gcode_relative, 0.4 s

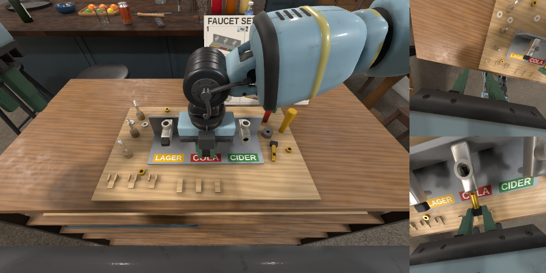R 414 -4 89, 0 0 -100, 0 -100 0, 21. L 408 316 253, 0 0 -100, 0 -100 0, 40. Base. Head 0 51. Camera 185 0 437, 63 0 -78, 0 -100 0

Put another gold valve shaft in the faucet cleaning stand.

T1 G91 G1 X9.9 Y-0.4 Z0.0 A0.0 B0.0 C0.0 S0.0
